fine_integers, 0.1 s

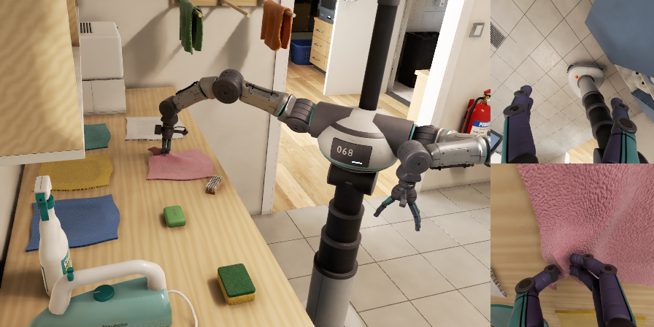R 121 -630 31, 2 -17 -99, 73 67 -10, 2, tips 0 -13 93, 8 3 93, -8 -2 94. L 276 170 130, 0 0 -100, 0 -100 0, 83, tips 0 50 96, 8 -49 97, -8 -49 97. Camera 1260 206 740, -80 -37 -47, -45 89 6
12119,-63041,3133,12117,27938,-2272,206,0,-1275,9336,760,315,9339,-760,-194,9440,27568,16977,13032,-31407,6,6,8320,0,5004,9598,760,-4933,9671,-760,-4933,9671

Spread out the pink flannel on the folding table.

13669,-61430,4926,12509,28302,-4741,0,0,1546,7420,760,-1448,8137,-760,-2513,7605,27568,17032,13011,-31415,5,3,8320,0,5004,9598,760,-4933,9671,-760,-4933,9671
